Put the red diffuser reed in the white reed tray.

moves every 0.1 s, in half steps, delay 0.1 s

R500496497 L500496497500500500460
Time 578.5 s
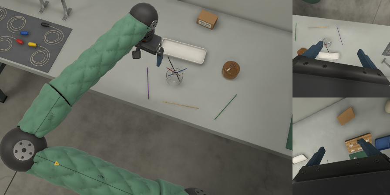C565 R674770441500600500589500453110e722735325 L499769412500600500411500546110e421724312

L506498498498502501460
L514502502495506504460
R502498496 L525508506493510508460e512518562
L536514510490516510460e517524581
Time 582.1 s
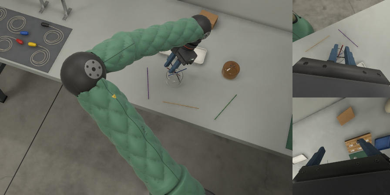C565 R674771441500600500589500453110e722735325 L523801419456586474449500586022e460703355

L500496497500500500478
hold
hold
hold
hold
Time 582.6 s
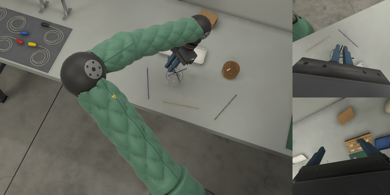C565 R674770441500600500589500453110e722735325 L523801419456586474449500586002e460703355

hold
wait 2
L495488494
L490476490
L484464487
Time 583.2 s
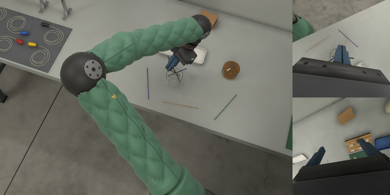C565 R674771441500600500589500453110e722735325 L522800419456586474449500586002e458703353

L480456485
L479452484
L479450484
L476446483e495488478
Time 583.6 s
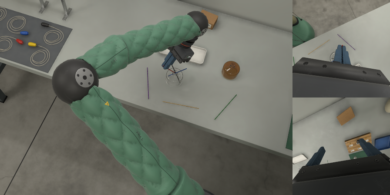C565 R674770441500600500588500453110e722735325 L518791416456586474449500586002e453701346

L475444482
L474438480e499476470
L471436480e520452461
L478448482e523458471
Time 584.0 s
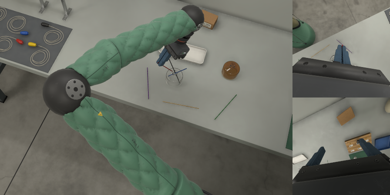C565 R674770441500600500589500453110e722734325 L512779413457586474449500586002e452695335

L487466487e512482490
L493486495
hold
hold
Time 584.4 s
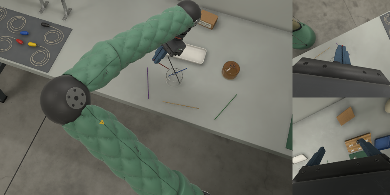C565 R674771441500600500589500453110e722735325 L509773411456586474449500586002e452692332

L502496496
hold
hold
L502496496
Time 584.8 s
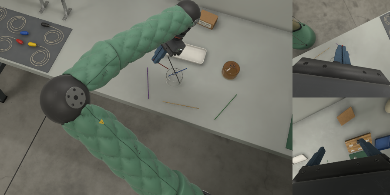C565 R674770441500600500589500453110e722735325 L509773411456586474449500586002e452692332

hold
hold
L501488507501504494500
L504482520501508489500
L507482543502512483500
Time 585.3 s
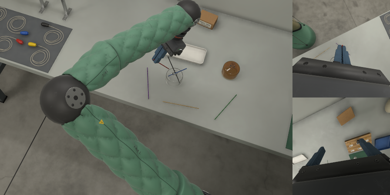C565 R674771441500600500589500453110e722735325 L509772412458587475451501587002e451694332

L513488567502518478500
L519502575504522473500
L524514578505524471500e495550558
L525526575506522469500e496552559
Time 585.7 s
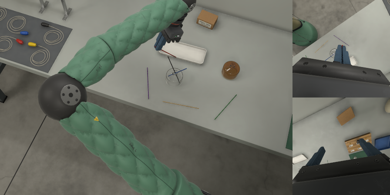C565 R674771441500600500589500453110e722735325 L513771427471594481464508593002e448703341

L527534571506522469500
L526542564505524471500
L525550560505522471500
L526556554506522469500
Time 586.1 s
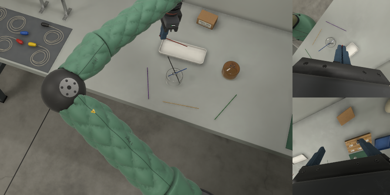C565 R674770441500600500589500453110e722734325 L517779441488598486481511598002e446713349

L525560550506522469500
L522564544505524471500
L522566536505524471500
L519570531505522468500
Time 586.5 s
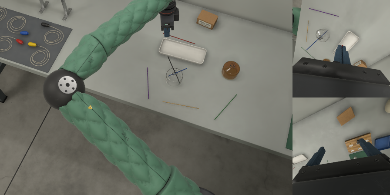C565 R674770441500600500589500453110e722734325 L523792453509599489500511599002e442727357

L519574526505522468500
L515574519505522471500
L514574514505522471500
L512568508504520473500
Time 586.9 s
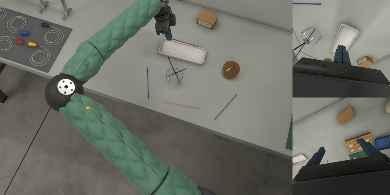C565 R674770441500600500588500453110e723734324 L527811460531594488522505597002e438746362

L508562504504516479500
L504548499501508489500
L503534497
L502526496
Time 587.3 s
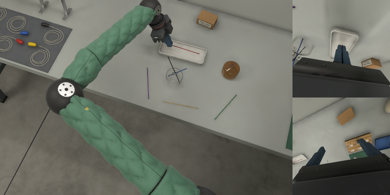C565 R674770441500600500589500453110e723734324 L528824462542590486531500595002e437753364

L500518497
L499508496
hold
hold
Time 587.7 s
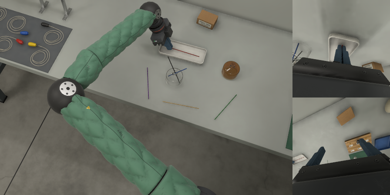C565 R674770441500600500589500453110e723734324 L528828462542590486531500595002e437754364

hold
L500496497
hold
L499496498
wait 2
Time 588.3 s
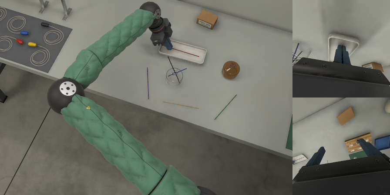C565 R674770441500600500589500453110e723735325 L528828462542590486531500595002e438753364

hold
L499496496500500500526
hold
hold
hold
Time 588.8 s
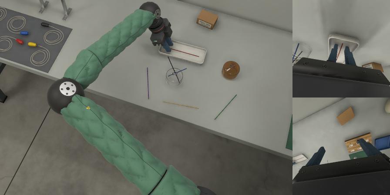C565 R674771441500600500589500453110e723735325 L528828462542589486531500595028e438754364

L500488497
L499474498
L496448498
L492420499
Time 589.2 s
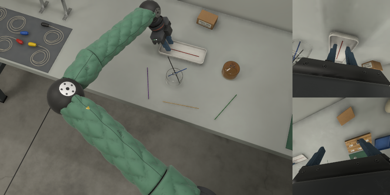C565 R674771441500600500589500453110e723734324 L528823462542590486531500595028e437753363

L486402501
L481402502e511468501
L481416502e513468503
L484440503e515476509
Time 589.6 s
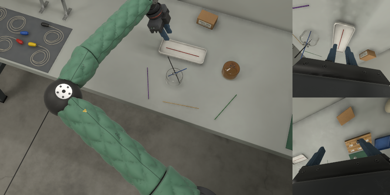C565 R674770441500600500589500453110e723734324 L524803463542590486531500595028e436749361

L490468500e515480509
hold
hold
hold
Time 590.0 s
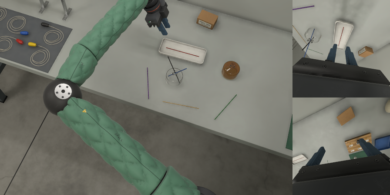C565 R674770441500600500589500453110e722735325 L523800464542590486531500595028e437747361

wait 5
L499494496
hold
hold
hold
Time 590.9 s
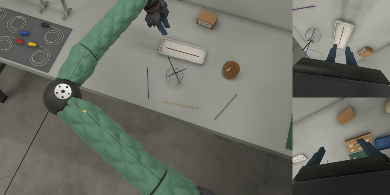C565 R674770441500600500589500453110e723735324 L523800464542590486531500595028e437747360

hold
hold
hold
hold
